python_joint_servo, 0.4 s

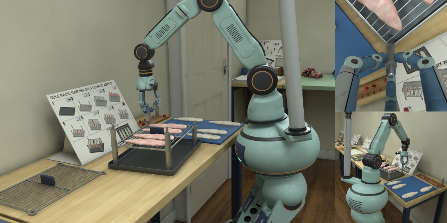R joints 15 19 105 3 49 -14, 447 -113 150, 0 2 -100, 100 -5 0, 14, tips 0 -16 145, 13 7 145, -13 7 145. Torso joints 286. Base. Camera 388 1421 495, -2 -97 -23, -100 3 -4
arm.servo_j([0.253, 0.336, 1.835, 0.061, 0.856, -0.246])
arm.gripper.move(0.014)
arm.move_thumb(0.000, -0.016, 0.145)
arm.move_index(0.013, 0.007, 0.145)
arm.move_middle(-0.013, 0.007, 0.145)
torso.move(0.286)
base.move(0.000, 0.000, 0.000)

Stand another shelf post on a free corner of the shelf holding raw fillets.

arm.servo_j([0.252, 0.355, 1.846, 0.063, 0.825, -0.248])
arm.gripper.move(0.000)
arm.move_thumb(0.000, -0.003, 0.138)
arm.move_index(-0.004, -0.003, 0.134)
arm.move_middle(0.003, -0.003, 0.135)
